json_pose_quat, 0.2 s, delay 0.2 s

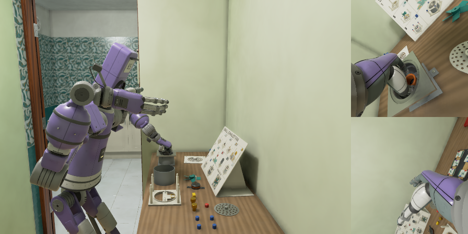R 426 -343 1380, 43 90 2, 84 -40 -36, 96, tips 15 -12 123, 21 106 124, 4 106 125, -13 107 122. L 270 449 906, -1 19 -98, -97 -24 -4, 18, tips 15 -23 124, 15 -68 125, 6 -45 63, -10 -43 55. Base. Camera 688 -1183 1455, -21 96 -16, 98 21 -1
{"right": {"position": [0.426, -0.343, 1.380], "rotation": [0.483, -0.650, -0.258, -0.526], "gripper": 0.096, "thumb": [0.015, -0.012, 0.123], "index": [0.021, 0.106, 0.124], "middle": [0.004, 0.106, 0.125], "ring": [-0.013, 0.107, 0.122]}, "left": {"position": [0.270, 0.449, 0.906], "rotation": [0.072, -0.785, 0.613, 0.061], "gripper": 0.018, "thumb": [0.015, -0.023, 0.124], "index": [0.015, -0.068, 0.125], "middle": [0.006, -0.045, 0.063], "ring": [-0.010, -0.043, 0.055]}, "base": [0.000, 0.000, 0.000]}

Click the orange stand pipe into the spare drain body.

{"left": {"position": [0.272, 0.445, 0.903], "rotation": [0.070, -0.785, 0.613, 0.059], "gripper": 0.002, "thumb": [0.016, -0.039, 0.120], "index": [0.018, -0.051, 0.120], "ring": [-0.010, -0.042, 0.056]}}
